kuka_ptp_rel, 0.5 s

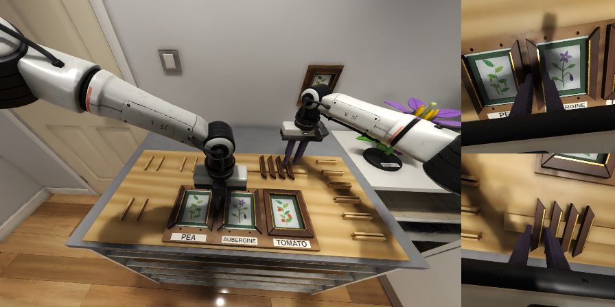R joints 84 29 -84 64 -96 90 36, 586 -214 64, 0 0 -100, 1 100 0, 25. L joints 113 12 -123 105 -73 59 81, 395 39 51, 0 0 -100, -1 -100 0, 19. Torso joints 385. Base. Head 3 43. Camera 153 4 500, 73 3 -68, 4 -100 0

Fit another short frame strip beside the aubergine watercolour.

R: PTP_REL {A1 -2.25, A2 -0.24, A3 -0.71, A4 -0.50, A5 -1.02, A6 -2.51, A7 -0.17}
L: PTP_REL {A1 -0.74, A2 0.37, A3 -0.28, A4 -0.19, A5 -0.28, A6 -0.55, A7 -0.38}
L: GRIP(7.8)
